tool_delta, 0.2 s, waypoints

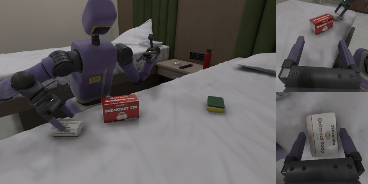R -247 327 490, 60 80 -1, -2 0 -100, 68. L 35 208 858, -36 7 -93, -92 12 37, 68. Camera 372, 0 41 91, 100 1 0

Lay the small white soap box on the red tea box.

R491500515500500500500 L500500500
